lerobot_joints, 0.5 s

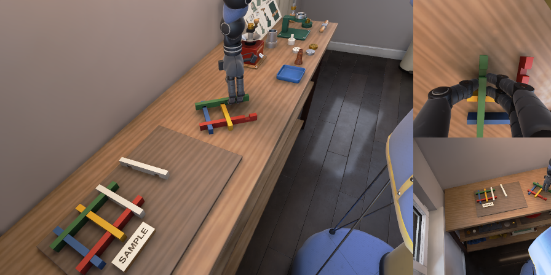R joints 120 47 -125 121 -68 12 41, 651 -274 42, -1 3 -100, -49 87 3, 10, tips 0 -16 176, 15 16 178, -15 17 177. Torso joints 591. Camera 438 447 590, 31 -63 -71, -93 -35 -9
{"j1.pos": 120.2, "j2.pos": 47.1, "j3.pos": -125.2, "j4.pos": 121.0, "j5.pos": -67.8, "j6.pos": 11.8, "j7.pos": 40.8, "grip.pos": 7, "thumb_x.pos": 0.0, "thumb_y.pos": -16.5, "thumb_z.pos": 175.6, "index_x.pos": 15.2, "index_y.pos": 16.0, "index_z.pos": 177.7, "middle_x.pos": -15.2, "middle_y.pos": 16.5, "middle_z.pos": 177.4, "t1.pos": 591.4}

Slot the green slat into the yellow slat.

{"j1.pos": 118.5, "j2.pos": 47.2, "j3.pos": -124.8, "j4.pos": 120.8, "j5.pos": -67.6, "j6.pos": 10.4, "j7.pos": 40.6, "grip.pos": 0, "thumb_x.pos": 0.0, "thumb_y.pos": 0.1, "thumb_z.pos": 168.4, "index_x.pos": 15.2, "index_y.pos": 1.1, "index_z.pos": 171.7, "middle_x.pos": -15.2, "middle_y.pos": 2.7, "middle_z.pos": 171.6, "t1.pos": 592.0}
